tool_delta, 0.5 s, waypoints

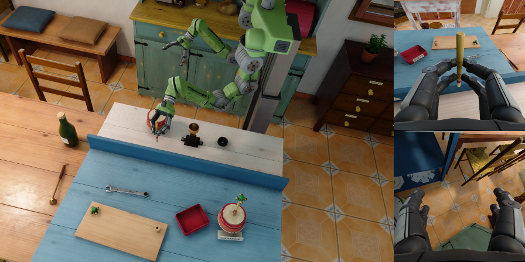R -39 1219 1576, -59 74 -31, -75 -38 54, 126, tips 18 -74 147, 18 74 147, -18 74 147, -18 -74 147. L -85 1133 885, -32 46 -83, -93 0 36, 0, tips 18 8 146, 18 -5 146, -18 -11 147, -18 10 147. Base. Camera 1363, 7 78 62, 100 -9 0

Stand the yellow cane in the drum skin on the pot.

R500500500500500500500 L427585346478500511501t500498499i500504498m500507497r500494498 B500500500
